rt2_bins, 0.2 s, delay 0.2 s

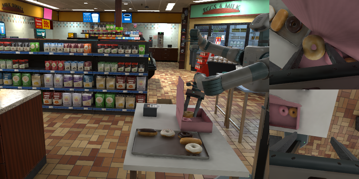R 448 -346 414, 0 0 -100, 0 -100 0, 128. L 523 77 116, 24 19 -95, 62 -78 0, 80. Base. Camera 830 1578 630, 5 -97 -23, -100 -6 2

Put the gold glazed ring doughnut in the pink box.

0 128 128 128 128 128 128 0 128 128 128 128 128 128 96 128 128 128
